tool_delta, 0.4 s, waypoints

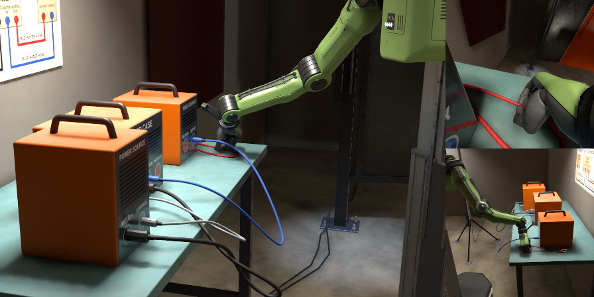R -3 592 2112, -32 93 16, 44 0 90, 0, tips 18 36 106, 19 53 108, 7 45 62, -10 43 56. Base. Camera 588, 0 27 96, 100 -1 0

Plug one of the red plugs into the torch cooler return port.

R463521485493504501500t502517490i503484488m500500500r500501500 B500500500
